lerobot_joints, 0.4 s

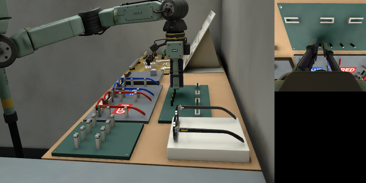R joints -48 101 89 75 -101 -93 -28, 823 101 849, 0 0 -100, 1 -100 0, 16. Torso joints 582. Camera 903 -825 1119, -22 93 -30, 98 21 -7
{"j1.pos": -47.9, "j2.pos": 100.9, "j3.pos": 89.4, "j4.pos": 75.4, "j5.pos": -100.6, "j6.pos": -93.2, "j7.pos": -28.3, "grip.pos": 13, "t1.pos": 581.5}

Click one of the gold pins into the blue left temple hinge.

{"j1.pos": -48.1, "j2.pos": 100.5, "j3.pos": 89.5, "j4.pos": 75.7, "j5.pos": -100.2, "j6.pos": -92.9, "j7.pos": -28.4, "grip.pos": 0, "t1.pos": 581.5}
